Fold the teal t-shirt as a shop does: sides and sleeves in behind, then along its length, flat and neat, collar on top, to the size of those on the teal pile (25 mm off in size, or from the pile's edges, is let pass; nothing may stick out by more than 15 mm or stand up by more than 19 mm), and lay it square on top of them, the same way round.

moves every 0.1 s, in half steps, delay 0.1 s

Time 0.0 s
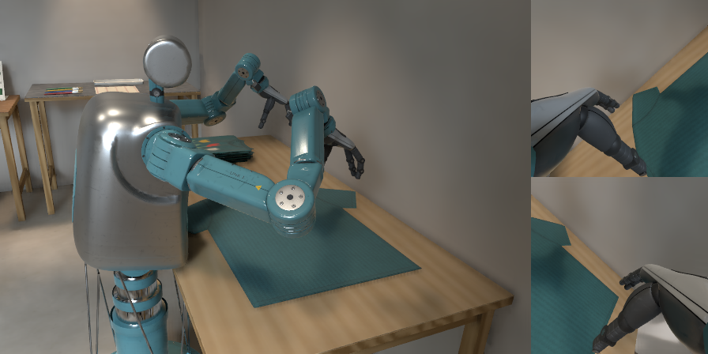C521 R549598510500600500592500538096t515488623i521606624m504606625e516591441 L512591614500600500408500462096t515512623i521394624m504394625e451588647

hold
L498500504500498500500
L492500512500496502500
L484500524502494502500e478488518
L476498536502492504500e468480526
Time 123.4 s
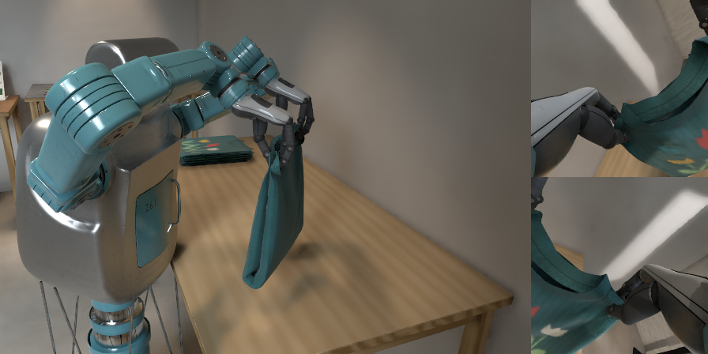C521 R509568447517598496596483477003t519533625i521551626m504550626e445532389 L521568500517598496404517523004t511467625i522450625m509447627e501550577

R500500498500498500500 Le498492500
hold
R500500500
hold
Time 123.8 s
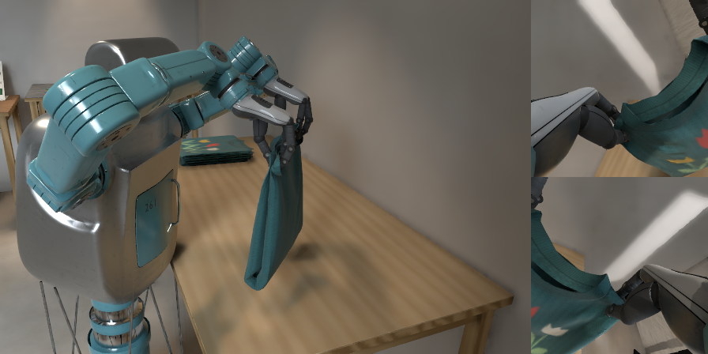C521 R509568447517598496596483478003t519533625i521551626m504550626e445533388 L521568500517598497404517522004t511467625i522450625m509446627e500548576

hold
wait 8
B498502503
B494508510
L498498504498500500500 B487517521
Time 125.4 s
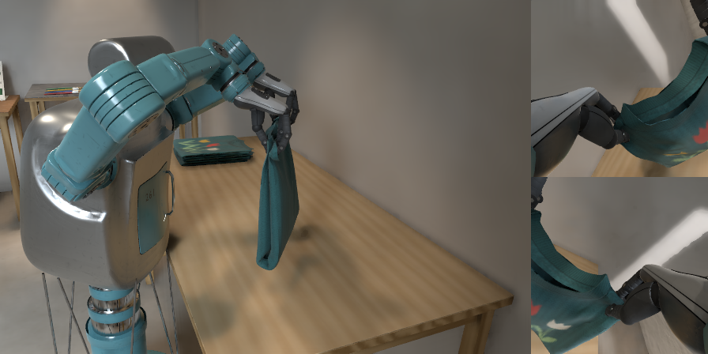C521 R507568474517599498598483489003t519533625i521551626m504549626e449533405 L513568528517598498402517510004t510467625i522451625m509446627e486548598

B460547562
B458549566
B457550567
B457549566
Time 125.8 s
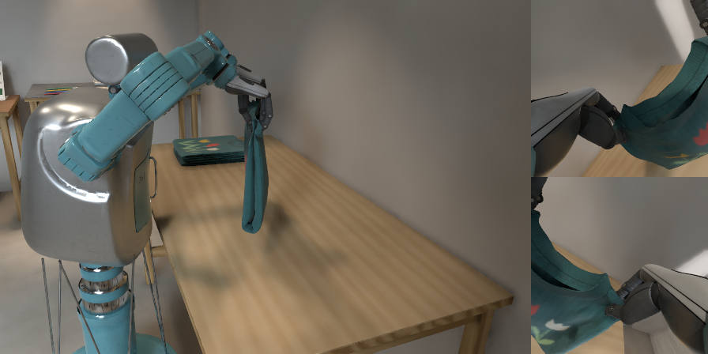C521 R498568513517599501598483506002t520533625i521551626m504549626e453533439 L495568568517598501402517494003t509467624i522451625m510446627e453548635

B459546563
Rt500540480 B463543558
B468539552
B473533544
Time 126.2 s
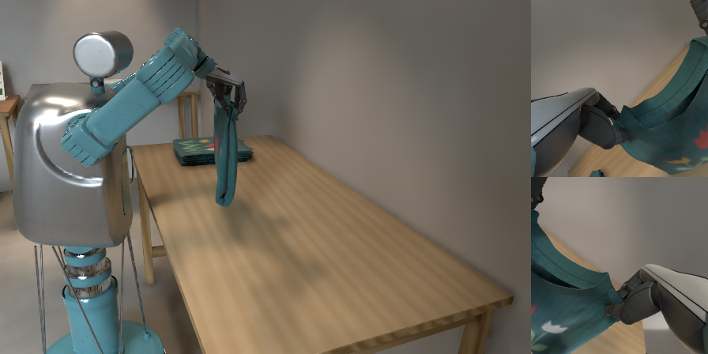C521 R479568555517598504595483525002t521533625i521551626m504548625e450533474 L466568608517598504405518475003t508467624i522452625m510446627e412548666

B479526534
L502500496t512460481 B485518524
B492509513
B498504503
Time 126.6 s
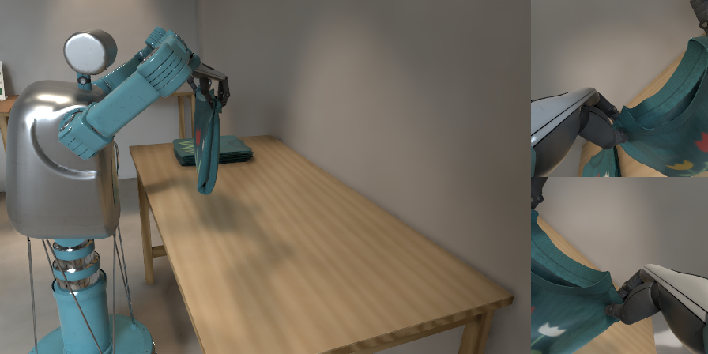C521 R465568578517598506592482535002t521533625i521551626m504548625e445533493 L445568629517598506408518464002t507466624i522452625m510446627e387548680

B501507499
B501515499
B499523500
B498531500
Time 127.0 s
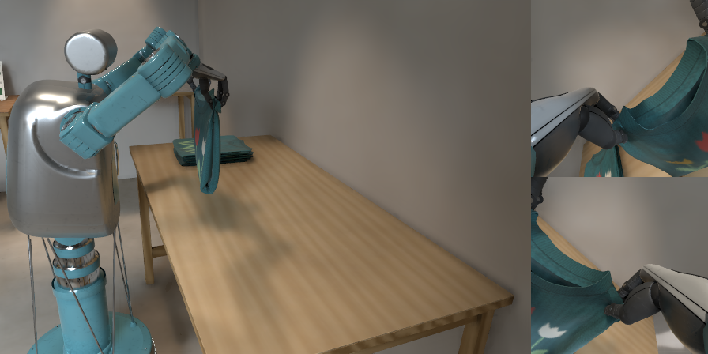C521 R464568582516598506592483535002t521533625i521551626m504548625e444533497 L444568633516598506408517464002t507466624i522452625m510446627e385548684

B498539500
B499545500
B499551500
B499556499
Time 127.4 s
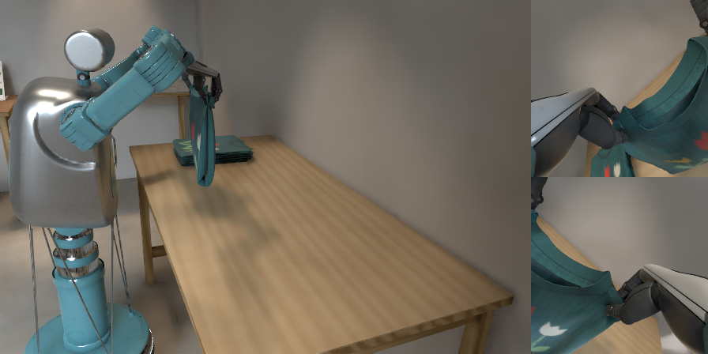C521 R457568598516598506592483535002t521533625i521551626m504548625e438533511 L437568649516598506408517464002t507466624i522452625m510446627e378548698

B498560499
B498564499
B498567500
B498569500
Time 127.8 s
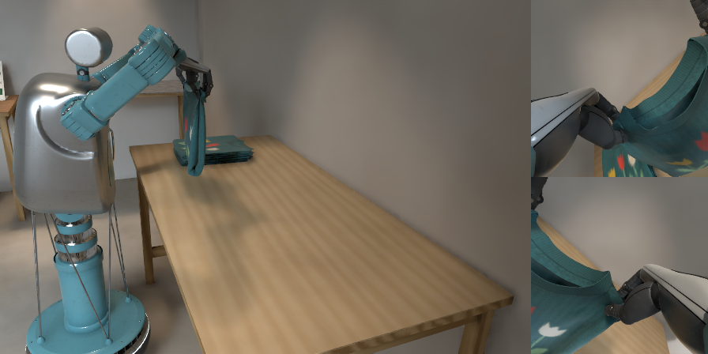C521 R448568619516598506592483535002t521533625i521551626m504548625e427533535 L428568670516598506408517465002t507466624i522452625m510446627e369548723

B498570499
B498570499
B498570499
B498568499
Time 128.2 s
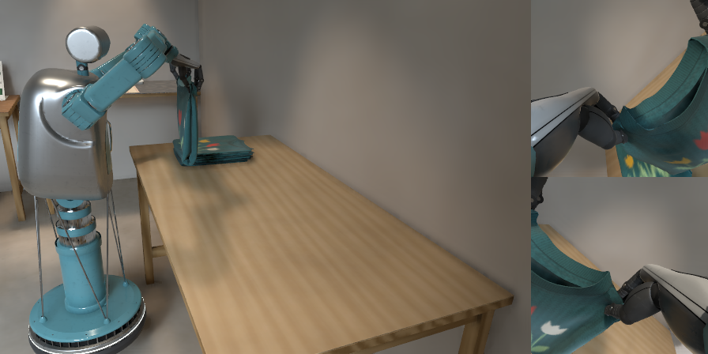C521 R434568651516598506592483535002t521533625i521551626m504548625e416533564 L415568703516598506408517465002t507466624i522452625m510446627e357548751

B498565499
B498562500
B499558500
B499553499
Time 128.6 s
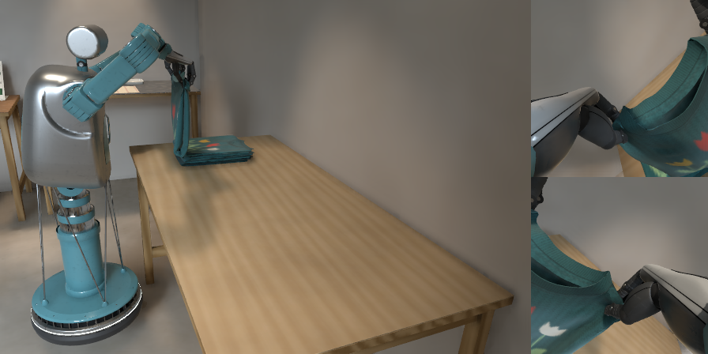C521 R423568678516598506592483535002t521533625i521551626m504548625e404533590 L404568729516598506408517465002t507466624i522452625m510446627e346548778

B499547499
B499540500
B499534500
B499527500
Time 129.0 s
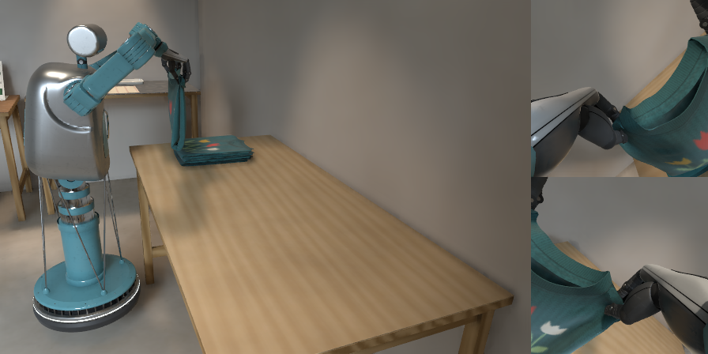C521 R416568696516598506592483535002t521533625i521551626m504548625e396533610 L397568747516598506408517465002t507466624i522452625m510446627e338548797

B499519500
B499511500
hold
hold
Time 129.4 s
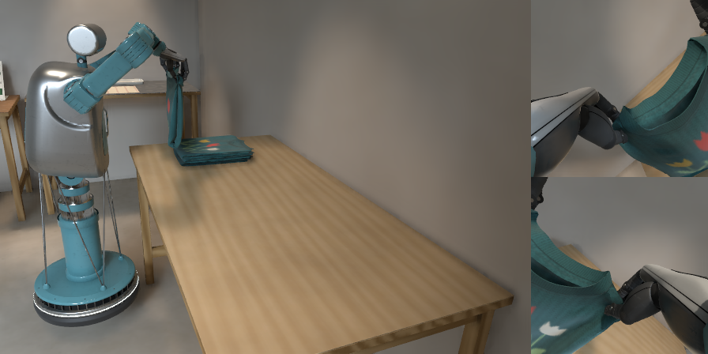C521 R413568703516598506592483535002t521533625i521551626m504548625e393533618 L394568754516598506408517465002t507466624i522452625m510446627e335548806

hold
hold
hold
hold
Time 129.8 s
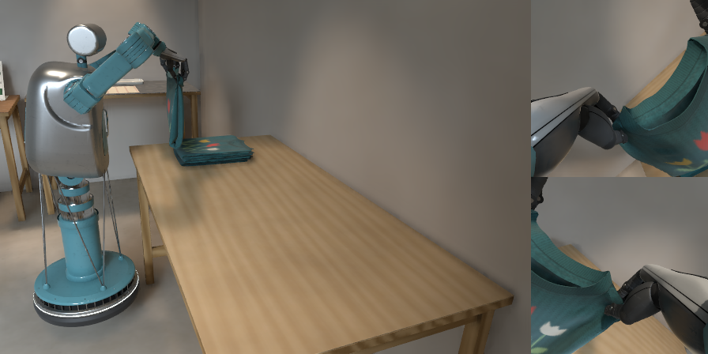C521 R413568702516598506592483535002t521533625i521551626m504548625e393533618 L394568753516598506408517465002t507466624i522452625m510446627e335548805

hold
hold
hold
hold
hold
hold
L500500500
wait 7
R502508500 L502508500
R504518502500500502500 L504518502500500502500e494498504
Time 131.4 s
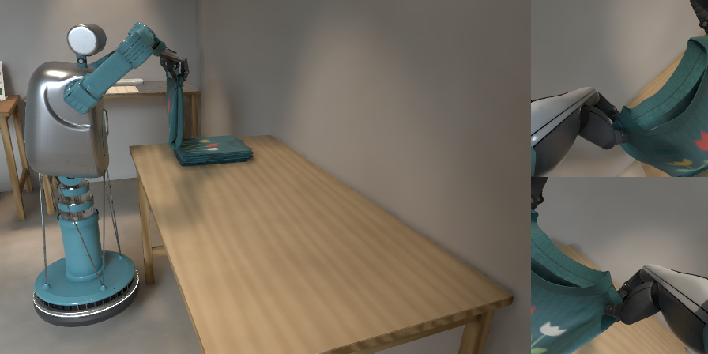C521 R413568702516598506592483535002t521533625i521551626m504548625e393533618 L394568753516598506408518465002t507466624i522453625m510446627e335548806

R510532504 L510532504e490496506
R516542506498500504500 L514542508498500504500e496510508
R522550508498500506500 L522550510498502506500e506526508
R530554512498500508500 L530552514498502508500e508526506
